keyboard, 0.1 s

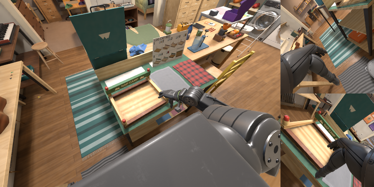R 155 544 308, -2 100 3, -67 -4 74, 81, tips 12 -10 103, 17 87 105, 3 89 105, -10 90 102, -23 88 86. L -325 712 -142, 0 100 0, 47 0 -88, 81, tips 13 10 103, 18 -89 104, 3 -90 105, -11 -90 102, -24 -88 86. Base. Camera 1596, 0 83 56, 100 0 0

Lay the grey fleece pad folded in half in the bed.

B 1 -4 0.8
